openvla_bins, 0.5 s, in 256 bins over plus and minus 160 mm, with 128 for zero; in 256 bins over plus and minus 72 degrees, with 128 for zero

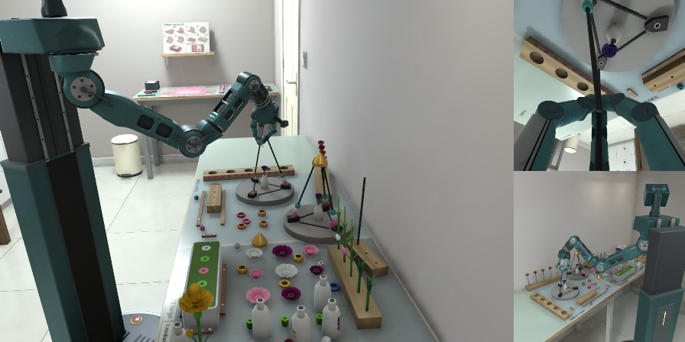R 14 -112 1430, -12 76 64, -96 9 -28, 0, tips 0 -8 152, 6 4 153, -9 5 152. Base. Camera 620, -3 -93 -36

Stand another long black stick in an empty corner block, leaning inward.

130 136 128 128 127 128 0 128 128 128 128 128 128 128 128 129 128 128 128
